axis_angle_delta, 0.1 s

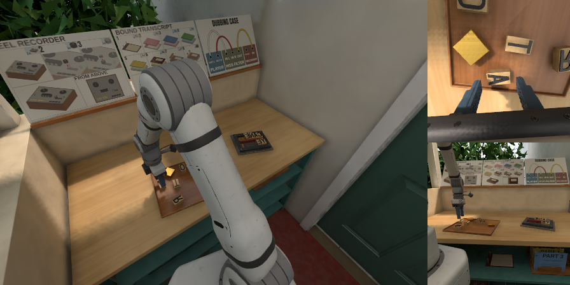R 511 192 58, 0 0 -100, -96 -29 0, 54. Base. Camera 2 123 695, 69 -24 -68, -33 -94 0

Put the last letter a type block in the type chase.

position: 0.0 -0.1 -0.2; rotation: 1.00 0.06 -0.01 0.1
base: 0.0 0.0 0.0
